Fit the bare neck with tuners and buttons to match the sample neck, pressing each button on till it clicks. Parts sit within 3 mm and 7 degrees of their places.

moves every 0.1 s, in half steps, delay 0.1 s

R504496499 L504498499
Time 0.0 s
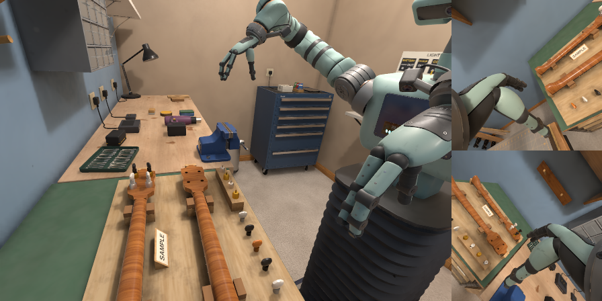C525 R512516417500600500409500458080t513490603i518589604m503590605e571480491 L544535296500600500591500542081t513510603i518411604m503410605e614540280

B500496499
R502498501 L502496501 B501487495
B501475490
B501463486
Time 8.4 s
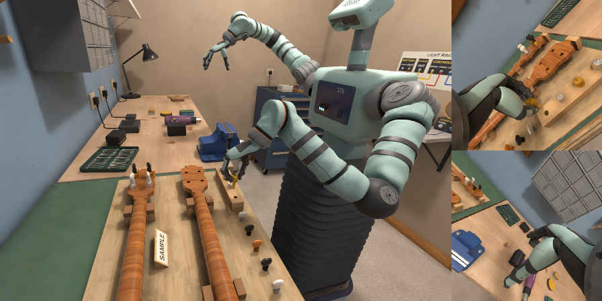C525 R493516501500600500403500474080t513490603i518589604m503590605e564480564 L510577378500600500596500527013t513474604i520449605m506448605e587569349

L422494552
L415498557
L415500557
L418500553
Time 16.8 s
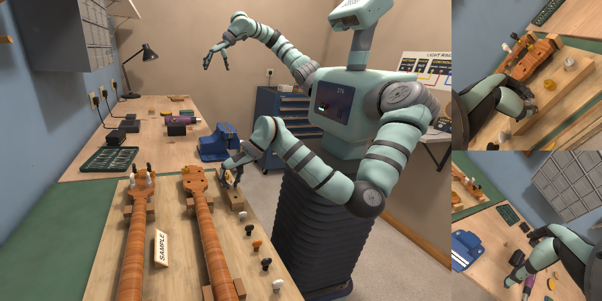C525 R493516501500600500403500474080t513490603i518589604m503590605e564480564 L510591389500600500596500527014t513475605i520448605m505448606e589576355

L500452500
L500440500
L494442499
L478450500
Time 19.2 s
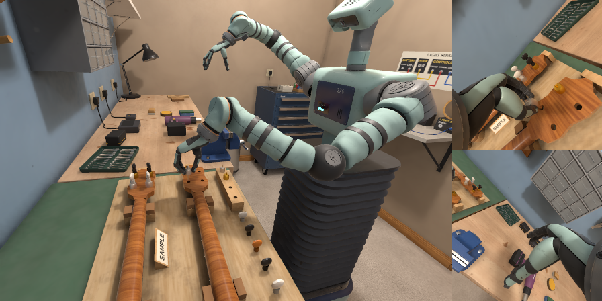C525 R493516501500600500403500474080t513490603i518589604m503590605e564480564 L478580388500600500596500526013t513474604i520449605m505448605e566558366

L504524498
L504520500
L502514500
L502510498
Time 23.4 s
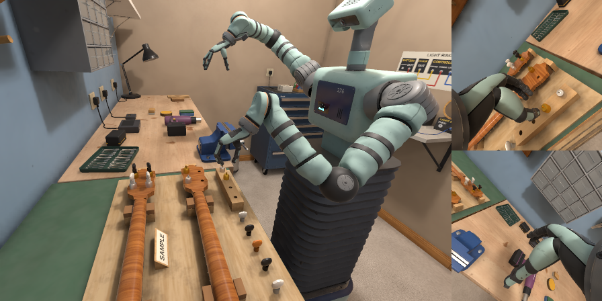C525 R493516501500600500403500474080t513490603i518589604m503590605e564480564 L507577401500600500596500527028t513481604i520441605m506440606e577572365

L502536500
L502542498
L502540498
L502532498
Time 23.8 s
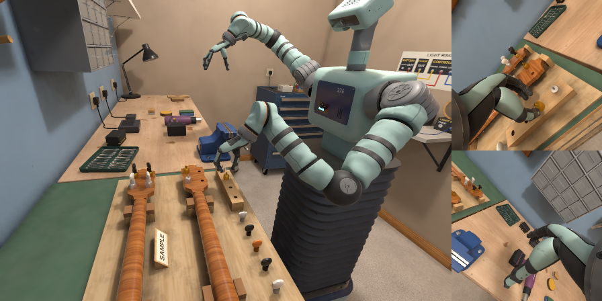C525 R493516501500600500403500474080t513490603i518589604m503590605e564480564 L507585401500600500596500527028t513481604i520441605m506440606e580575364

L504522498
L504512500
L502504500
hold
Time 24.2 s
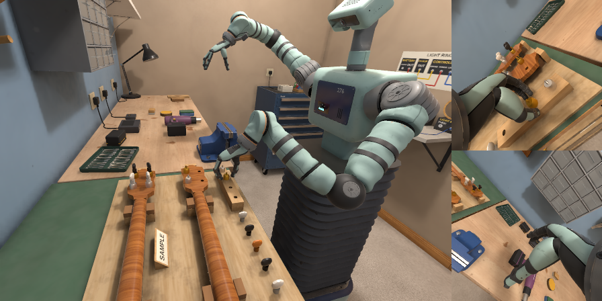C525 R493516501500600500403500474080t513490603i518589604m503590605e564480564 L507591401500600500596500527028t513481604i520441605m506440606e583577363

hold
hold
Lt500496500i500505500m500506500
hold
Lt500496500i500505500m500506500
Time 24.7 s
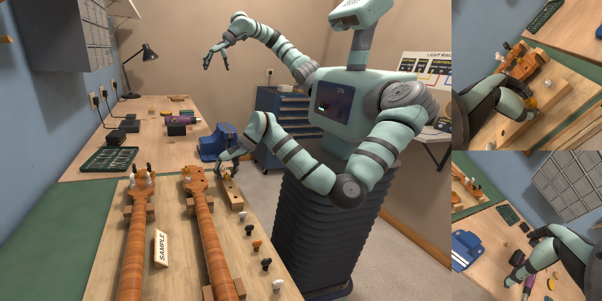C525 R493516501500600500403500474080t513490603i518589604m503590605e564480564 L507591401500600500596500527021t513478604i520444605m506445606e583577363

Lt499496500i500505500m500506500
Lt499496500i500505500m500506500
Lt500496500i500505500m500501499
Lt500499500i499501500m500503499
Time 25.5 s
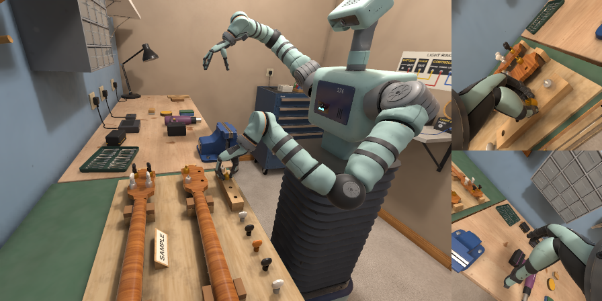C525 R493516501500600500403500474080t513490603i518589604m503590605e564480564 L507591401500600500596500527013t513475604i520449605m505449605e583577363

L504472498m500506498
L502458500
L502446500
L498446500t500493498i499503499m500505498
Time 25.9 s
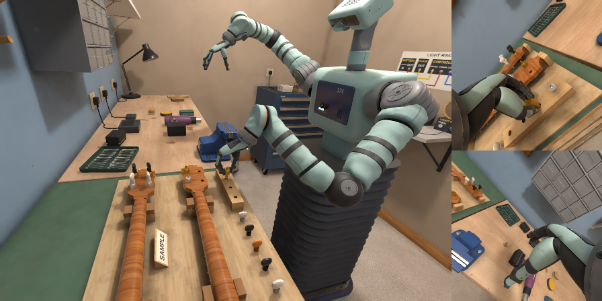C525 R493516501500600500403500474080t513490603i518589604m503590605e564480564 L507584401500600500596500526013t513475604i520449605m505449606e580575364

L490452501e471474505
L477462504
L461474504t499492498i500503499m500504498
L447486506
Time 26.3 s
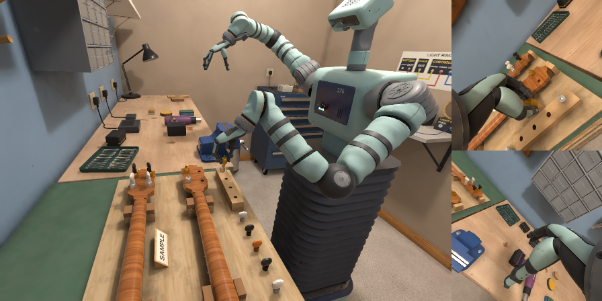C525 R493516501500600500403500474080t513490603i518589604m503590605e564480564 L501576402500600500596500527014t513475604i520449605m505449606e573569366

L437494507
L437500509t500491497i499504499m500506498
L445504508t501490497
L461506504t501489497
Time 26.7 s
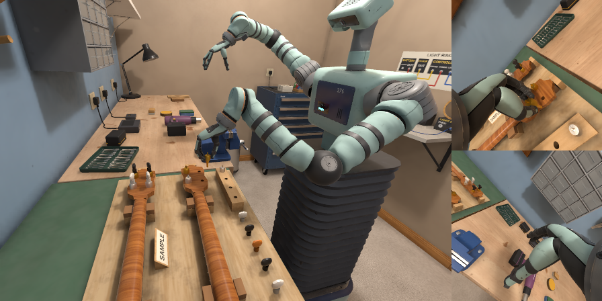C525 R493516501500600500403500474080t513490603i518589604m503590605e564480564 L489576404501600500596499527013t512475604i520450605m506449606e568563370

L480506502
L492504499m499507497
Lt500493498i500503499m499505498
L502498498
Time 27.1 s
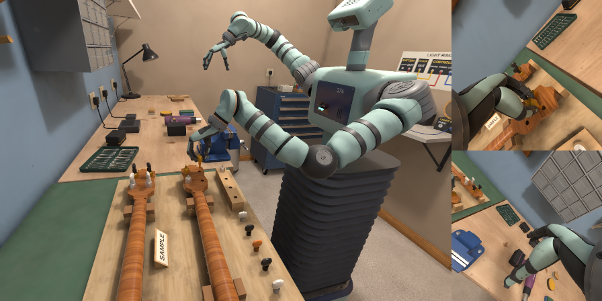C525 R493516501500600500403500474080t513490603i518589604m503590605e564480564 L484578404500600500596500527013t512475604i520450605m506449606e565561372

hold
Lt501493498
hold
L502498498
hold
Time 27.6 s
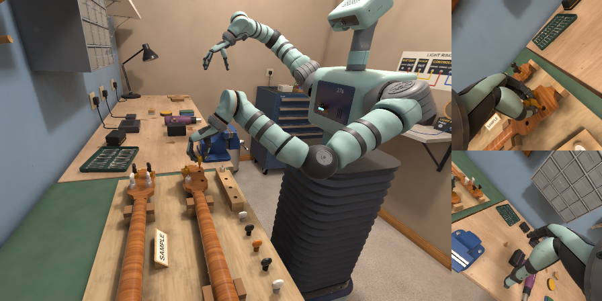C525 R493516501500600500403500474080t513490603i518589604m503590605e564480564 L484578404500600500596500527013t512475604i521450605m505449606e565561372

hold
L502508498
L502518498
L502522498
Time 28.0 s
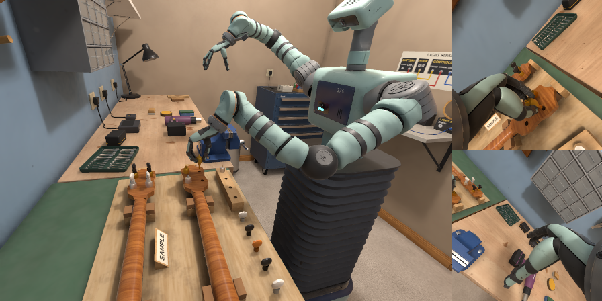C525 R493516501500600500403500474080t513490603i518589604m503590605e564480564 L484579404500600500596500526013t513475604i521450605m505449606e565561372

L502522498
L502524498
L502522498
L504516500
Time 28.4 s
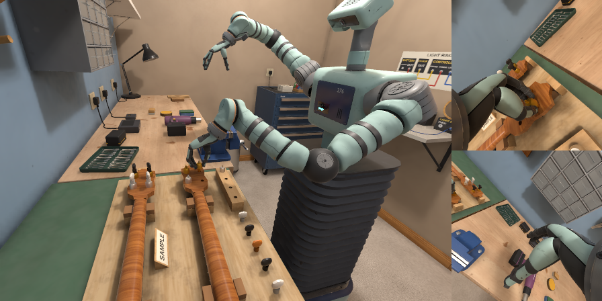C525 R493516501500600500403500474080t513490603i518589604m503590605e564480564 L484585404500600500596500527013t513475604i521450605m505449606e567563372

L504508500
L502502498
hold
hold
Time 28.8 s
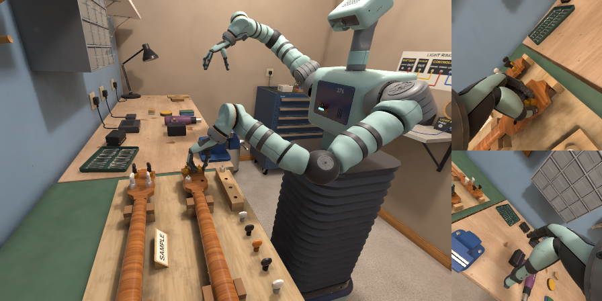C525 R493516501500600500403500474080t513490603i518589604m503590605e564480564 L484587404500600500596500526013t513475604i521450605m505449606e567564372

Lt500496499i499501499m500502499
Lt500499500i500500501m500500501
Lt500501500i500499500m500499500
Lt500501500i500498500m500498500
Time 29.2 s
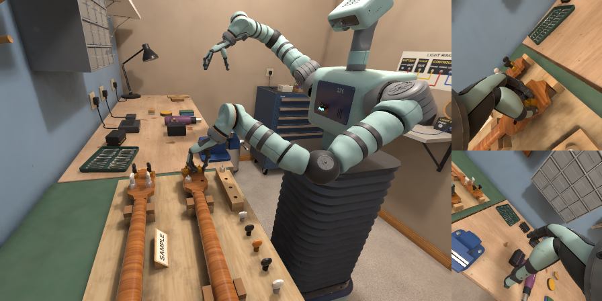C525 R493516501500600500403500474080t513490603i518589604m503590605e564480564 L484587404500600500596500526014t513476604i520449605m505449606e567564372

Lt500502500i500497500m500497500
Lt500503500i500497500m500496500
Lt500505500i500492500m500491500
Lt500502500i500492500m500491500
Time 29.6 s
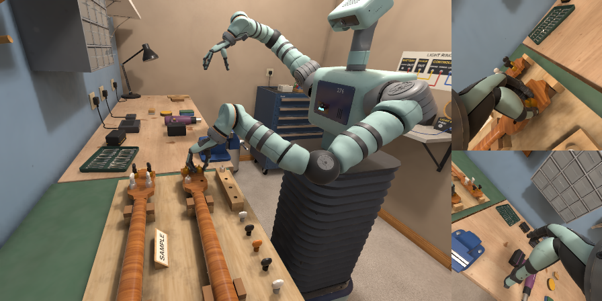C525 R493516501500600500403500474080t513490603i518589604m503590605e564480564 L484588404500600500596500526019t512478604i520447605m505447605e567564372

Li500492500m500493500
Li500497500
Li500501500m501496500
hold
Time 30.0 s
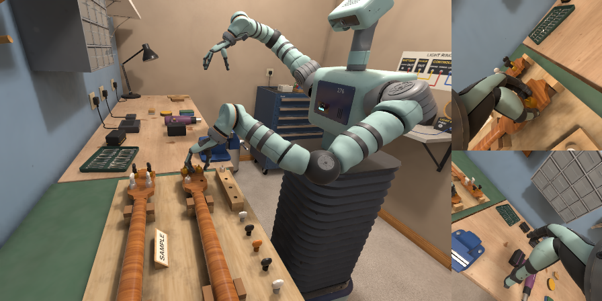C525 R493516501500600500403500474080t513490603i518589604m503590605e564480564 L484588404500600500596501527029t512480604i520438605m505440605e568564372

hold
Lm500497501
L502486500i499501500
L502470500
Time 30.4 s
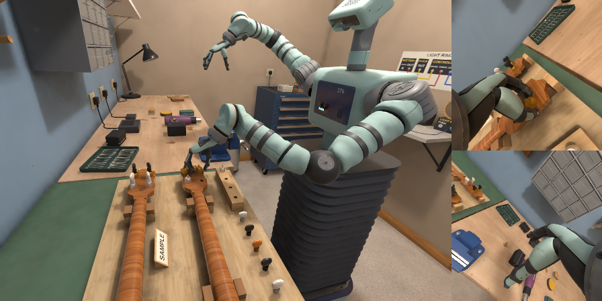C525 R493516501500600500403500474080t513490603i518589604m503590605e564480564 L484588404500600500596501527028t512480604i520440605m505440604e568564372

L504458500m500499501
L508450501m500502500
L518454504m500503500
L531466511e500498498
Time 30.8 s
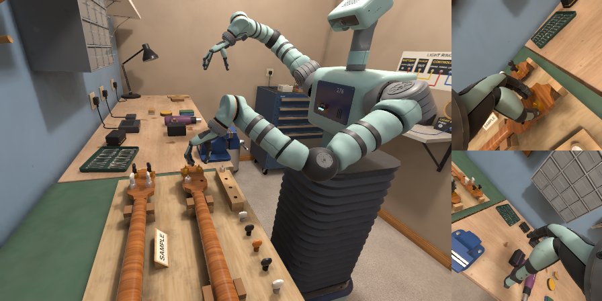C525 R492516501500600500403500474080t513490603i518589604m503590605e564480564 L484580404500600500596500527028t512480604i519441605m505438606e566562372

L546480517i501500500
L560492523
L564502525
L558506522
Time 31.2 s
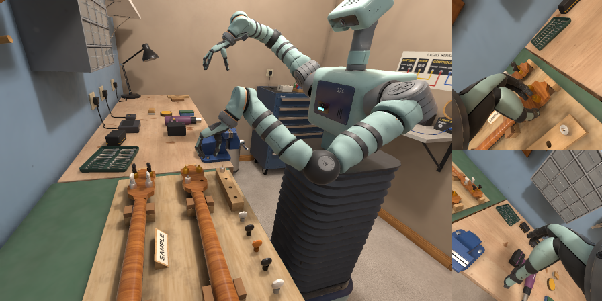C525 R493516501500600500403500474080t513490603i518589604m503590605e564480564 L495576409499600500596501527027t512480604i520441605m505441605e569567373

L544506517
L529506511
L515502506
L510500501
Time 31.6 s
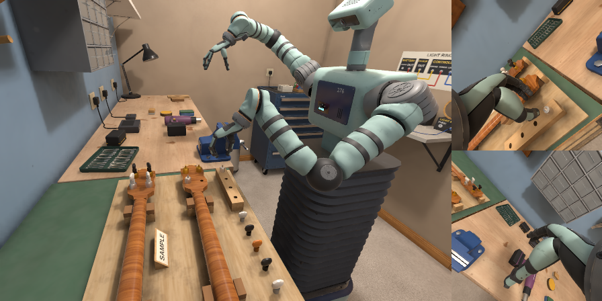C525 R493516501500600500403500474080t513490603i518589604m503590605e564480564 L503577412499600500596501527027t512480604i520441605m505441605e572571374

hold
hold
hold
hold
L502510500
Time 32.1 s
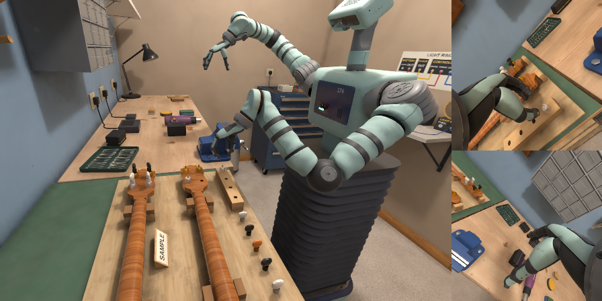C525 R493516501500600500403500474080t513490603i518589604m503590605e564480564 L504577413500600500596500527027t512480604i520441605m505441605e572572374

L500526500
L500536500
L502542498
L502540498
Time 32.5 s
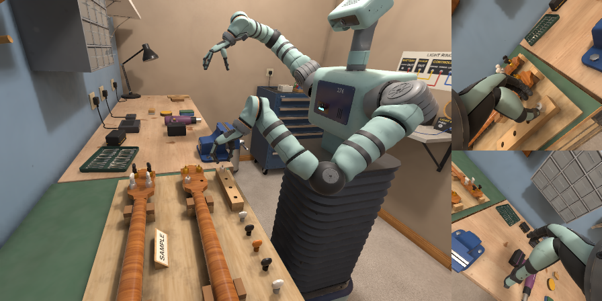C525 R493516501500600500403500474080t513490603i518589604m503590605e564480564 L503586413500600500596500527027t512480604i520441605m505441605e575574373

L502532498
L504522500
L502512500
L502504498
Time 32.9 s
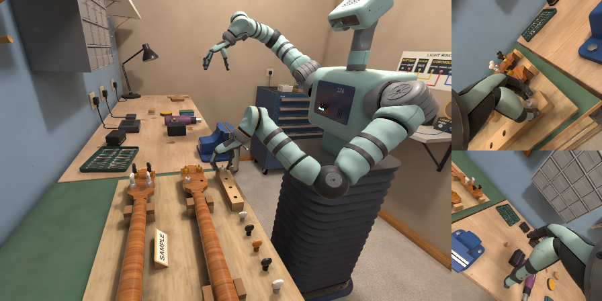C525 R493516501500600500403500474080t513490603i518589604m503590605e564480564 L503591413500600500596500527027t512480604i520441605m505441605e577575372

Le497494494
hold
hold
Lt500498500i500503500m500503500
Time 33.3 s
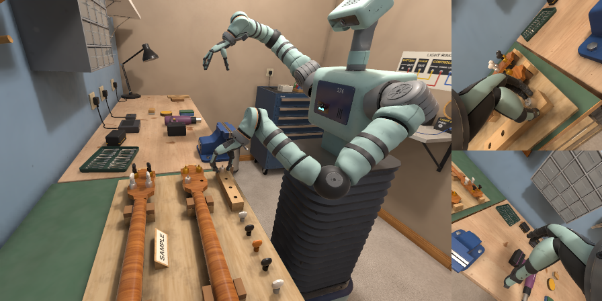C525 R493516501500600500403500474080t513490603i518589604m503590605e564480564 L503592413500600500596500527027t512480604i520441605m505440606e577575371

Lt500496500i500505500m500506500
Lt500496500m500501499
Lt500496500i499500500m500500499
Lt500496500m500500499
Li500498500
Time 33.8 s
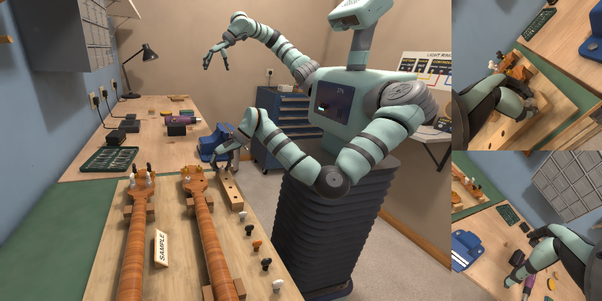C525 R493516501500600500403500474080t513490603i518589604m503590605e564480564 L503592413500600500596500527020t513476604i520445605m505441605e577575371

Lt500496500
Lt500496500
Lt500499500i500501500
Lt501495498i500503499m500502499
Lt501491497i499505499m500504499
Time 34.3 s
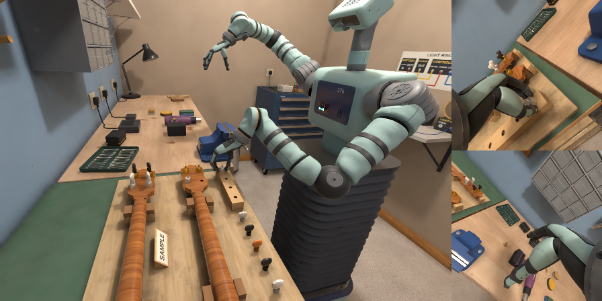C525 R493516501500600500403500474080t513490603i518589604m503590605e564480564 L503591413500600500596500527019t513474605i520443605m505441605e577575371

Lt501490497m500505499
hold
Lt501491497i500504499
L500494498
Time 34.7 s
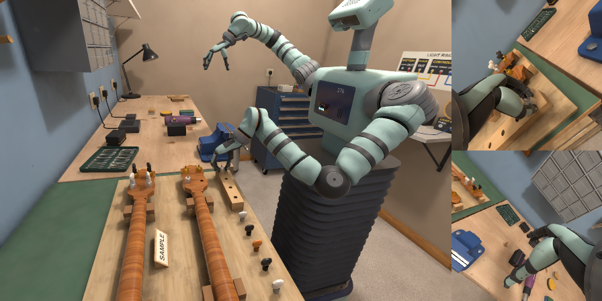C525 R493516501500600500403500474080t513490603i518589604m503590605e564480564 L503591413500600500596500527014t513472604i520446605m505445604e577575371

L500480498t501491497m500503499
L502462498
L502448498
L500442498
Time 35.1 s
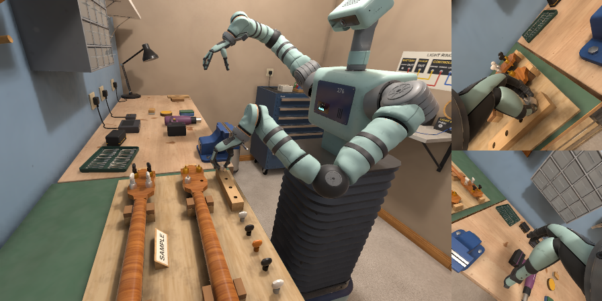C525 R493516501500600500403500474080t513490603i518589604m503590605e564480564 L503588413500600500596500527013t513471604i520446605m506445605e575574372

L495446489i499505499
L490456479
L478470463
L469484448
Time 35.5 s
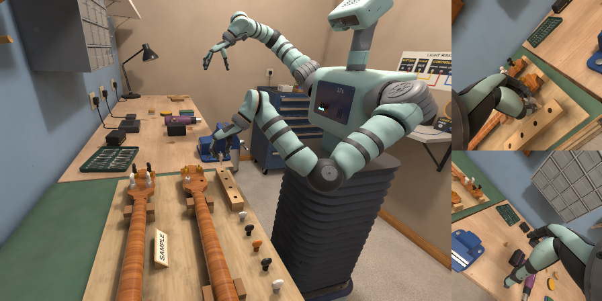C525 R493516502500600500403500474080t513490603i518589604m503590605e564480564 L502577411500600500596500526013t513471604i520446605m506445605e572570373

L463494438
L457500433
L462502440
L471504453
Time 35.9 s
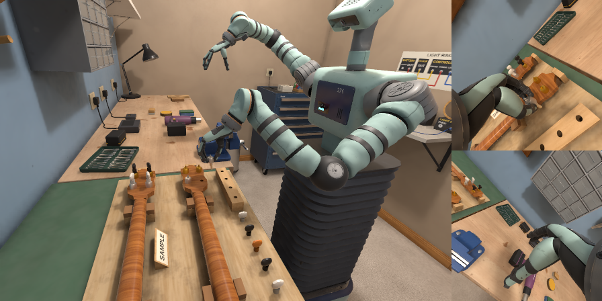C525 R493516501500600500403500474080t513490603i518589604m503590605e564480564 L492576396500600500596500527013t513471604i520446605m506445605e570564365

L483506470
L492506483
hold
L502500498
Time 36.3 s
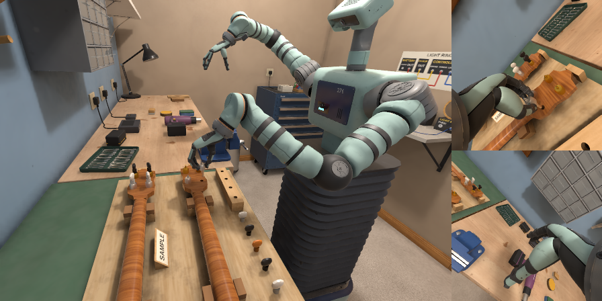C525 R493516501500600500403500474080t513490603i518589604m503590605e564480564 L488578391500600500596500526013t513471604i520446605m506445605e571563364

hold
hold
hold
L502508500
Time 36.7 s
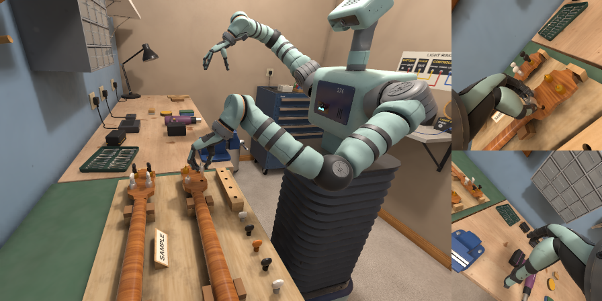C525 R493516501500600500403500474080t513490603i518589604m503590605e564480564 L488578391500600500596500527013t513471604i520446605m506445605e571563364

L504518502
L504522500
L504524498
L504524498
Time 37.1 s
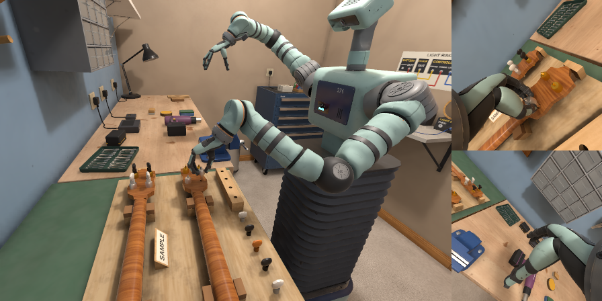C525 R493516501500600500403500474080t513490603i518589604m503590605e564480564 L488583391500600500596500527013t513471604i520446605m506445605e572565364

L504522498
L502516498
L502510498t501493498
hold
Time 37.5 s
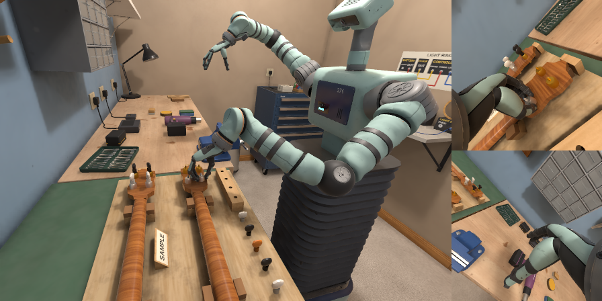C525 R493516501500600500403500474080t513490603i518589604m503590605e564480564 L488587391500600500596500527013t513471604i520446605m506445605e573567364

hold
hold
Lt501494499i499504499
Lt500498500i500501500m500501500
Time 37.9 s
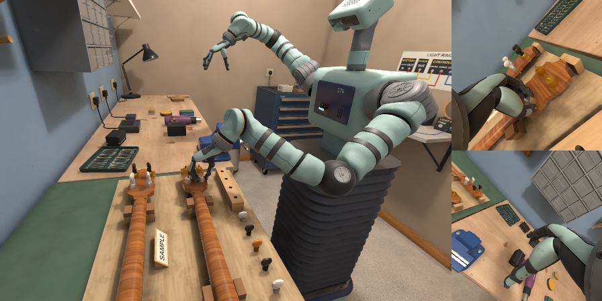C525 R493516501500600500403500474080t513490603i518589604m503590605e564480564 L488588391500600500596501527013t513472604i520446605m506445604e573567364

Lt500500499i500499500m500499500
Lt500501499i500498500m500498500
Li500498500m500498500
hold
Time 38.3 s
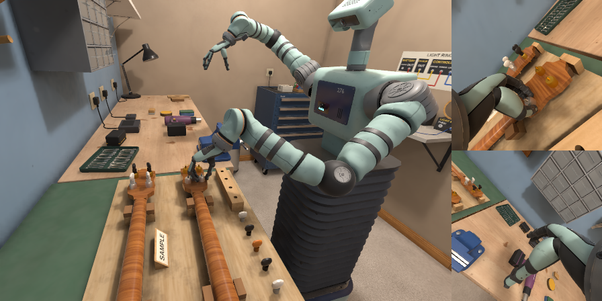C525 R493516501500600500403500474080t513490603i518589604m503590605e564480564 L488588391500600500596500527016t513473604i520446605m506443604e574567364

Li500498500
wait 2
L502496500i500498501
L502494500i500498501
L502478498i500498501
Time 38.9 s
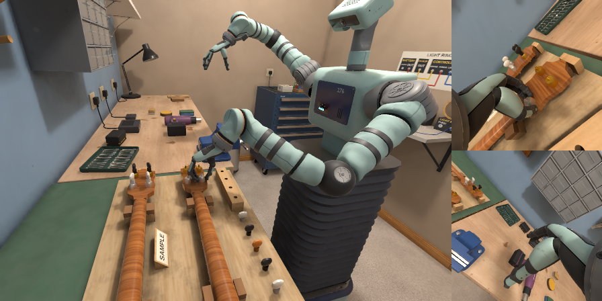C525 R493516501500600500403500474080t513490603i518589604m503590605e564480564 L488588391500600500596500527017t513473603i520444605m506443604e573567364

L504460496i501500500
L511448489i500501500m500501500
L520446478500498500500t500503501e498482480
L532460461500490500500t500504501
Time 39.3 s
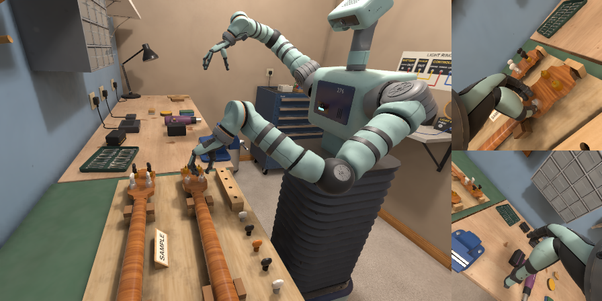C525 R493516501500600500403500474080t513490603i518589604m503590605e564480564 L489579389499600500596501527018t513473603i521443606m506443604e572564362

L542478448500478500500m500500501
L542490448500462498500
L539496456500450498500
L535500459500444500500t500501500
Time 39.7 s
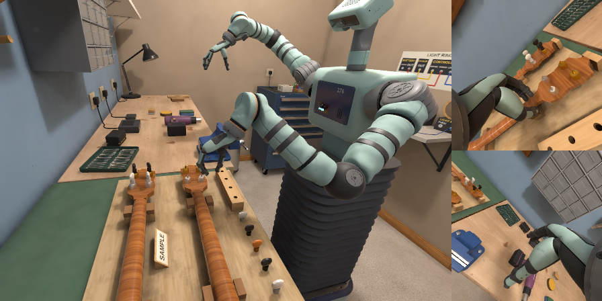C525 R493516501500600500403500474080t513490603i518589604m503590605e564480564 L496575380500600500591500542021t513477604i520444606m506443605e576566358

L532500461500442500500
L534502461500442498500
L534502461498442498500
L533502459498442500500e495538584
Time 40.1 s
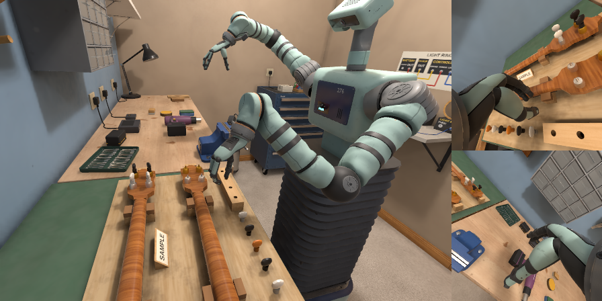C525 R493516501500600500403500474080t513490603i518589604m503590605e564480564 L503575371500600501565499576021t513477604i520444606m506443605e577572364

L533504459498442500500e493534604
L536508462498442498500e492520596
L536510464498442498500e490506575
L534510463498442498500e488498555
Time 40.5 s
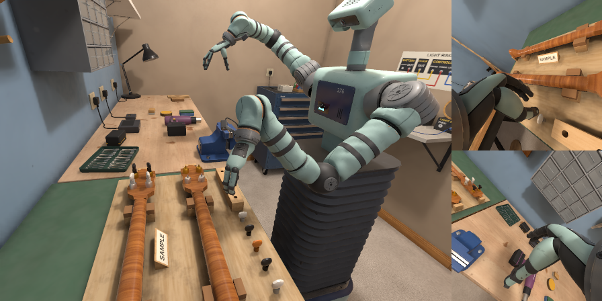C525 R493516501500600500403500474080t513490603i518589604m503590605e564480564 L511577361499600501521499598022t513478604i520444606m506443605e575579387

L534510461498444498500e488492541
L535510459498450498500e491492527
L534508461498458500500
L527506471498474500500
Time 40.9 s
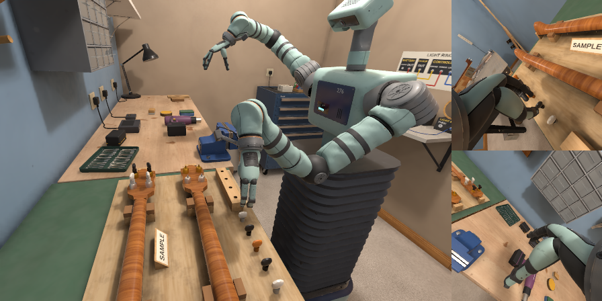C525 R493516501500600500403500474080t513490603i518589604m503590605e564480564 L517579354500600501486499599022t513478604i520444606m506443605e573577393

L516504484498488498500
L509500491
L504498496
hold
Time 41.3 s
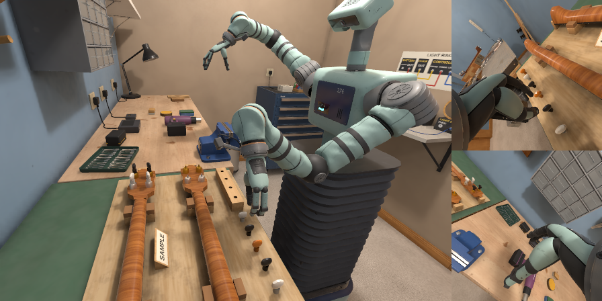C525 R493516501500600500403500474080t513490603i518589604m503590605e564480564 L521580350500600500473500596022t513478604i520444606m506443605e573577394

L502498498
hold
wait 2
L502512498
L500526498
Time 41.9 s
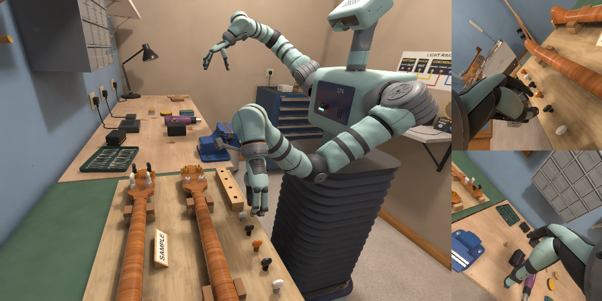C525 R493516501500600500403500474080t513490603i518589604m503590605e564480564 L521581349500600500473500596022t513478604i520444606m506443605e573577394

L500538498e520518478
L502544496
L502540498
L502532498
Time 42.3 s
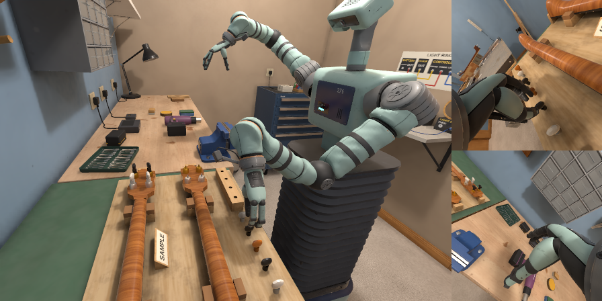C525 R493516501500600500403500474080t513490603i518589604m503590605e564480564 L521590349501600500473500596022t513478604i520444606m506443605e577581390

L502522498
L502512500e506504501
Le502502504
hold
